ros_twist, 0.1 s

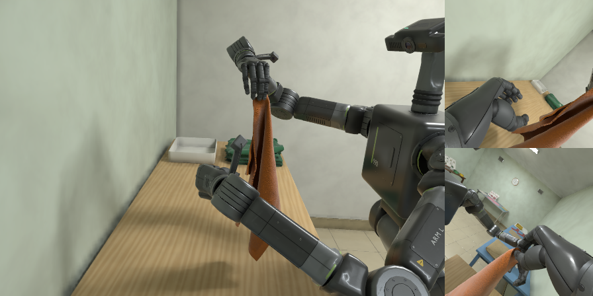R 415 -31 552, -13 48 -87, -23 83 50, 0, tips 16 48 121, 16 60 125, 4 55 124, -12 53 122, -28 55 109. L 503 106 376, -36 -90 -26, -93 37 0, 36, tips 15 -21 125, 21 -72 125, 4 -72 125, -12 -73 122, -27 -75 110. Base. Camera 485 888 678, 3 -96 -29, -100 -5 5

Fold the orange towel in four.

right_twist: {linear: {x: -0.005, y: 0.014, z: -0.001}, angular: {x: 0.00, y: 0.00, z: 0.00}}
right_gripper: {position: 0.000}
right_thumb: {thumb_x: 0.000, thumb_y: 0.000, thumb_z: 0.000}
right_index: {index_x: 0.000, index_y: 0.000, index_z: 0.000}
right_middle: {middle_x: 0.000, middle_y: 0.000, middle_z: 0.000}
right_ring: {ring_x: 0.000, ring_y: 0.000, ring_z: 0.000}
right_little: {little_x: 0.000, little_y: 0.000, little_z: 0.000}
left_twist: {linear: {x: -0.001, y: 0.011, z: -0.001}, angular: {x: 0.00, y: 0.00, z: 0.00}}
left_gripper: {position: 0.037}
left_thumb: {thumb_x: 0.000, thumb_y: 0.000, thumb_z: 0.000}
left_index: {index_x: 0.000, index_y: 0.000, index_z: 0.000}
left_middle: {middle_x: 0.000, middle_y: 0.000, middle_z: 0.000}
left_ring: {ring_x: 0.000, ring_y: 0.000, ring_z: 0.000}
left_little: {little_x: 0.000, little_y: 0.000, little_z: 0.000}
cmd_vel: {linear: {x: 0.000, y: -0.021}, angular: {z: 0.00}}
